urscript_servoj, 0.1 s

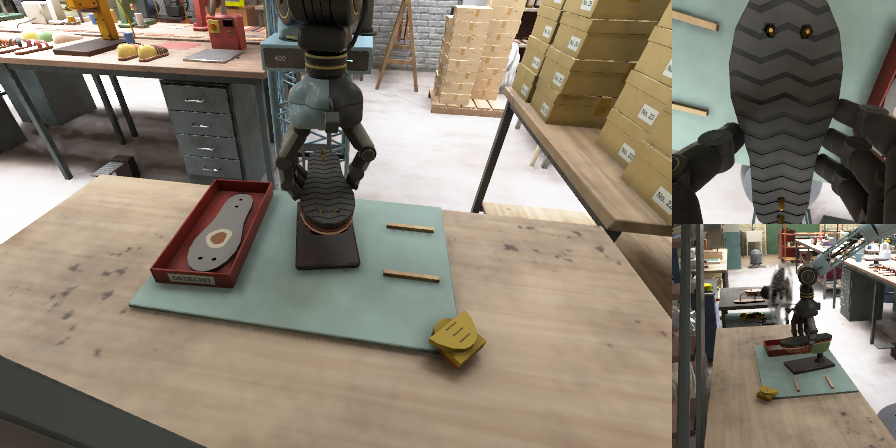R joints -37 49 -39 88 -145 -55 -111, 790 156 157, 0 -1 -100, 15 -99 1, 70, tips 0 -48 176, 30 51 178, 0 45 178, -30 41 178. Torso joints 575. Camera 1298 213 458, -78 -6 -62, -9 100 1
servoj([-0.6461, 0.8547, -0.6741, 1.5410, -2.5392, -0.9614, -1.9299])
rq_move(138)
set_thumb([0.000, -0.048, 0.176])
set_index([0.030, 0.051, 0.178])
set_middle([0.000, 0.045, 0.178])
set_ring([-0.030, 0.041, 0.178])
set_torso([0.575])

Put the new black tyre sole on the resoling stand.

servoj([-0.6446, 0.8554, -0.6730, 1.5437, -2.5375, -0.9572, -1.9323])
rq_move(163)
set_thumb([0.000, -0.022, 0.171])
set_index([0.030, 0.032, 0.176])
set_middle([0.000, 0.029, 0.176])
set_ring([-0.030, 0.031, 0.176])
